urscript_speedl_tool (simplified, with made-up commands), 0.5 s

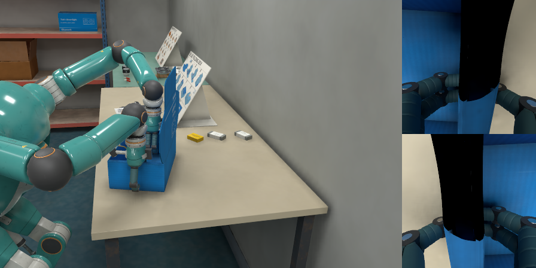R -173 582 974, 1 100 1, 6 -1 100, 9, tips 0 -12 128, 12 13 131, -12 13 131. L -156 582 1233, 0 100 -2, 6 2 100, 9, tips 0 14 129, 12 -12 130, -12 -12 130. Base. Camera 591, 1 38 93, 100 -3 0

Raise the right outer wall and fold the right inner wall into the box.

right: speedl(in_tool([0.000, 0.000, 0.000, 0.00, 0.00, 0.00]), a=5)
right: rq_move(187)
right: set_thumb([0.000, -0.023, 0.002])
right: set_index([0.000, 0.019, 0.000])
right: set_middle([0.000, 0.021, 0.000])
left: speedl(in_tool([0.000, 0.000, 0.000, 0.00, 0.00, 0.00]), a=5)
left: rq_move(187)
left: set_thumb([0.000, 0.021, 0.002])
left: set_index([0.000, -0.023, 0.000])
left: set_middle([0.000, -0.021, 0.000])
set_base([0.000, 0.000, 0.000])
